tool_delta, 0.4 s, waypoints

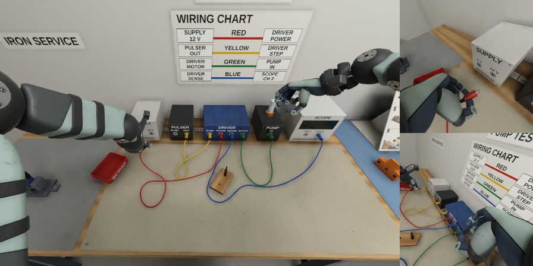R 240 312 404, -40 90 -18, -42 0 91, 11, tips 14 22 90, 14 57 92, 6 36 62, -9 33 55. L -203 505 426, 42 81 41, 91 -35 -24, 3, tips 14 -27 90, 15 -48 92, 6 -38 53, -8 -36 47. Base. Head 0 45. Camera 568, 0 71 70, 100 0 0

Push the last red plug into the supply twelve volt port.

R500500500500500500501t500500501m500501499r500500500 L513476532497501499497t501492496i501507496m500500500r500501501 B500500500
